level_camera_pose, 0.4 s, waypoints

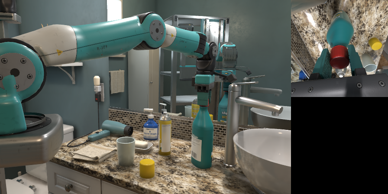R 227 154 842, 0 100 0, -47 0 -88, 34. Camera 415, 0 16 99, 100 0 0
R557539460500600500453500412034

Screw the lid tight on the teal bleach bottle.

R557543460500600500426500433001
